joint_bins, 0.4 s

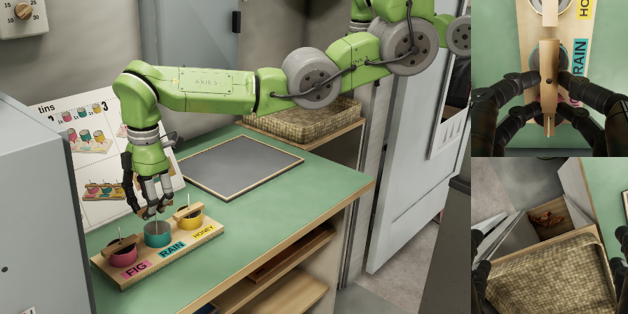R joints -8 -40 93 56 127 138 57, 426 -151 209, 0 0 -100, 20 98 0, 126, tips 18 -74 147, 18 74 147, -18 74 147, -18 -74 147. L joints 59 -10 67 38 38 -115 -12, 305 575 109, 0 0 -100, -99 -15 0, 14, tips 18 14 147, 18 -16 147, -18 -15 147, -18 15 146. Torso joints 815. Base. Camera -443 909 624, 72 -53 -45, -59 -81 1

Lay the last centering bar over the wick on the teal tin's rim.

128 128 128 128 128 128 128 255 128 128 128 128 128 128 128 128 128 128 128 128 127 131 118 127 120 140 125 1 128 128 128 128 128 128 128 128 128 128 128 128 128 128 128 128
